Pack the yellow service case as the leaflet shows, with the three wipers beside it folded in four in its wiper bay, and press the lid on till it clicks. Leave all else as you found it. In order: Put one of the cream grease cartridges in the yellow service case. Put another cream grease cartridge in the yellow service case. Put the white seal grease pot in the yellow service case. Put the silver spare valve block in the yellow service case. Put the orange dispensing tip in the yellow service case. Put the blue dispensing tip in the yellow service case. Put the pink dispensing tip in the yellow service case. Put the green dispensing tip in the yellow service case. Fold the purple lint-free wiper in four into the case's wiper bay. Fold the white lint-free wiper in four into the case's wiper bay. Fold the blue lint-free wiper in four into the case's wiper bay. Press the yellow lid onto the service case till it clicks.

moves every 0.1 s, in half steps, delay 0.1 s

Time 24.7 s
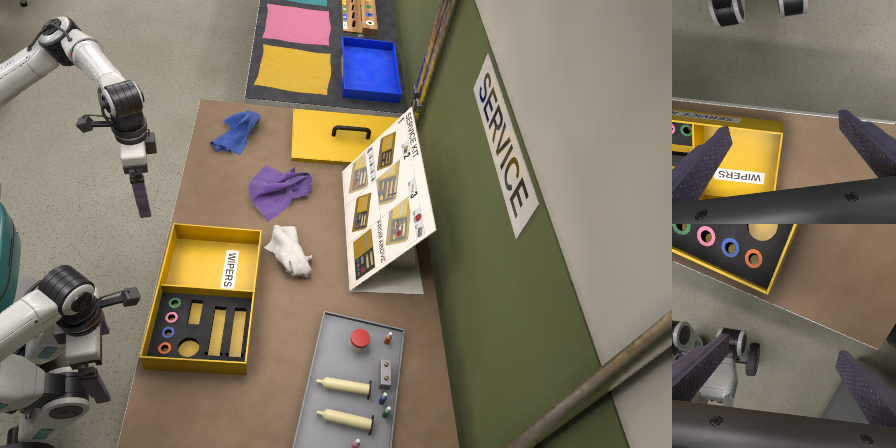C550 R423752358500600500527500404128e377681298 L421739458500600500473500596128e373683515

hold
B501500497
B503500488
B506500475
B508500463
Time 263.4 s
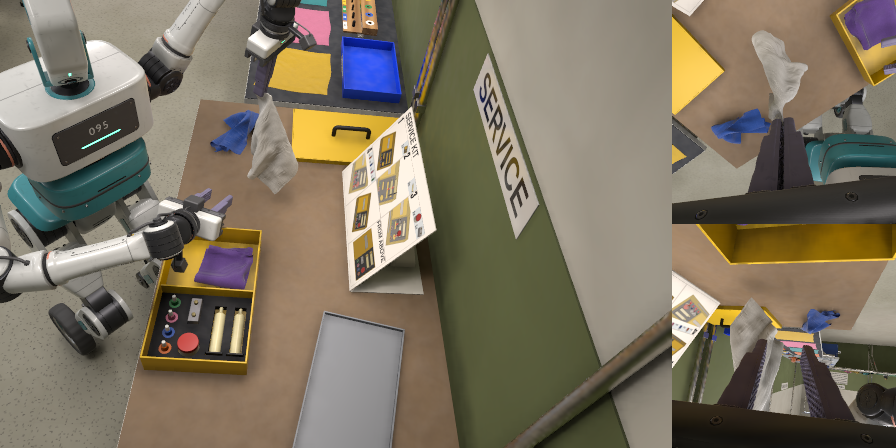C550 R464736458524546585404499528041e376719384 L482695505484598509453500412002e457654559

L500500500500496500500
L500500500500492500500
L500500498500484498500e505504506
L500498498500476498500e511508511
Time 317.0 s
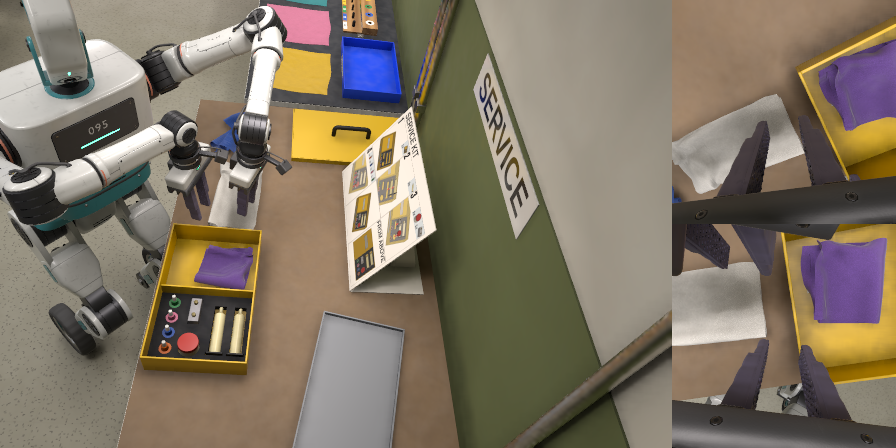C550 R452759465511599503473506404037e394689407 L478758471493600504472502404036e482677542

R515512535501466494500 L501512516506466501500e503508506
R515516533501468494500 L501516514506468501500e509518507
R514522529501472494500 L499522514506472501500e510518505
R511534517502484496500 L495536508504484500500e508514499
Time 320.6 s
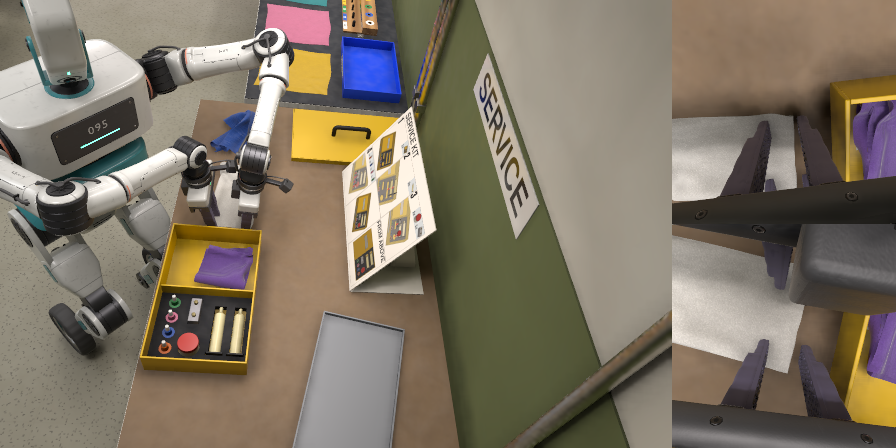C550 R457781475515599507504506400037e401702412 L477782473491599506502506400011e488689540

hold
R499506508
L502508504
hold
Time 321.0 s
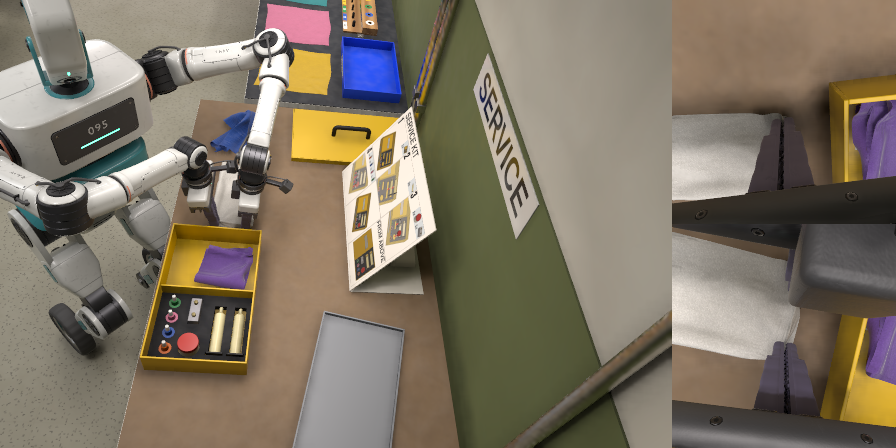C550 R457782474515599507504506400002e401702411 L477782473491599506502506400002e488689540

R500508502 L500510504
hold
L502508504
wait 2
R500504504 L502504504
R500500504 L501500506
R500490504 L501490506
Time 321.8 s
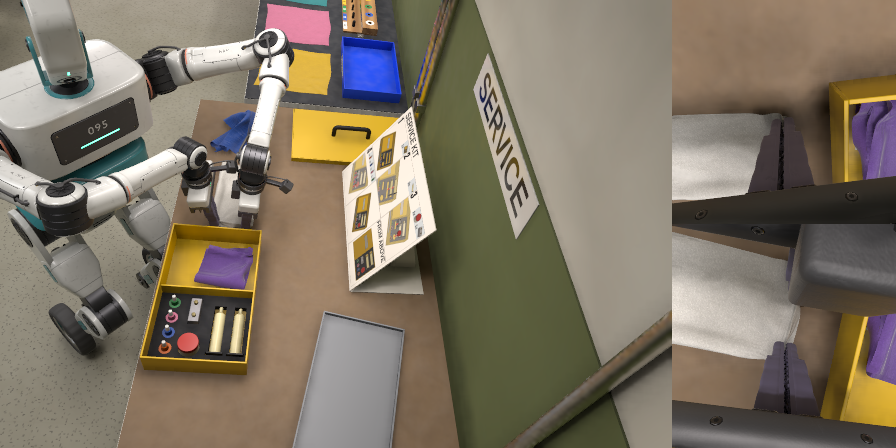C550 R457781475515599507504507400002e401702411 L477782473491599507502507400002e488690540

R498478504 L499478506
R498472504 L500470504
R498472504 L502470504
R500472504 L502472504
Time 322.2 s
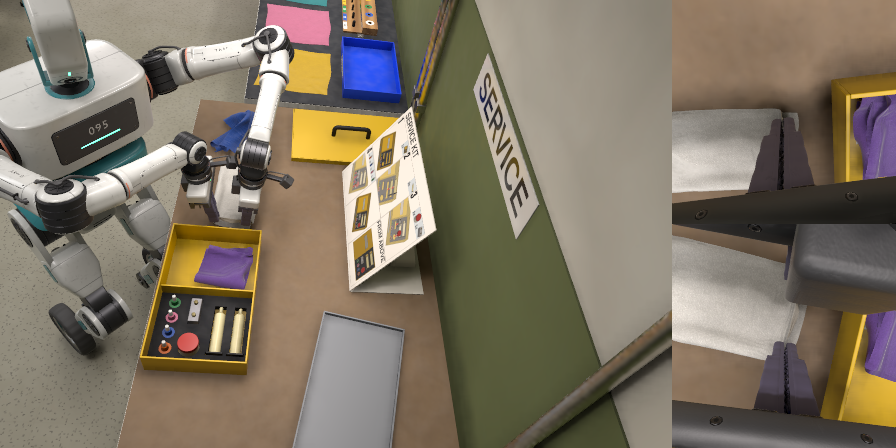C550 R457778476516599507504507400002e401700412 L477778475491599507502507400002e487688542

R500474504 L502474504
R498482504 L502482504
R498490502 L502488502
hold
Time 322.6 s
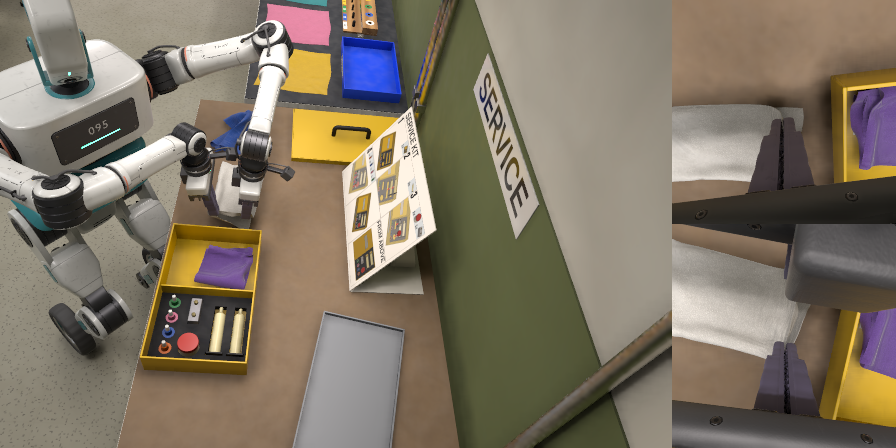C550 R457772476516599507504507400002e401697412 L477772476491599507502507400002e486686544

R498498500
hold
hold
R500504500 L502504500
R500508500 L502508502502500498500
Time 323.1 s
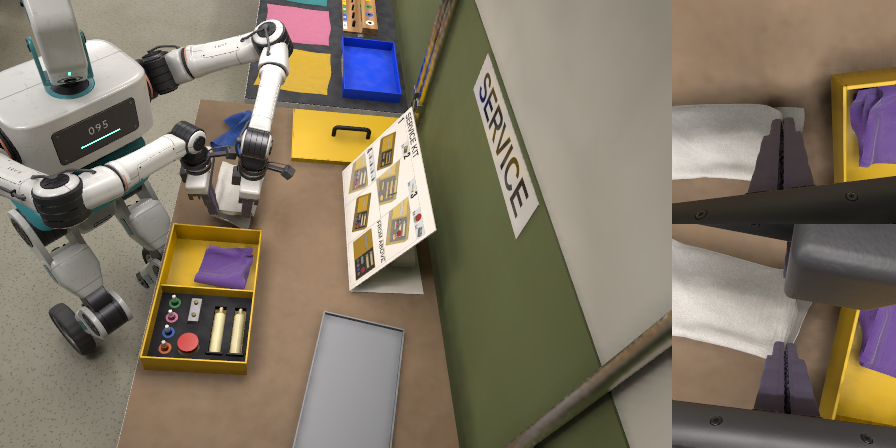C550 R457772476516599507504507400002e401697412 L477772476491599507502507400002e486686544

R498516502 L501514506
R498520502 L499520510502500498500
R498524502 L499522512502500496500
R498524502 L499524512
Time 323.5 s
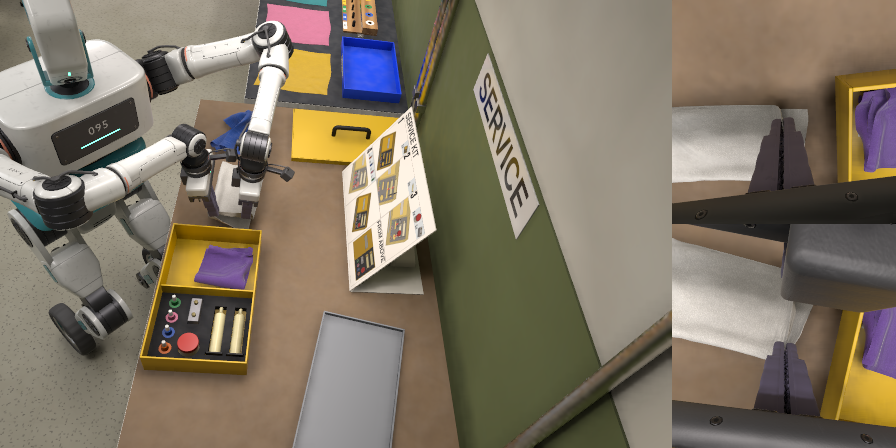C550 R457774477516599507504507400002e401698412 L477774477491599508502508400002e487687544

R498524502 L499524508
R498522500 L497522508500500498500
R498518500 L499516506500500496500
R500510500 L500510504
